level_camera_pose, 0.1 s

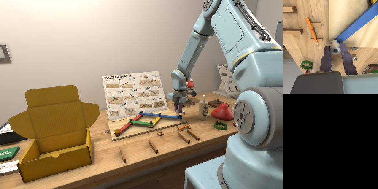R 194 316 709, 0 100 0, -56 0 83, 20. Base. Camera 403, -1 29 96, 100 5 0
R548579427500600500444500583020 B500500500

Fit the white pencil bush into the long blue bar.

R552578430500600500444500583000
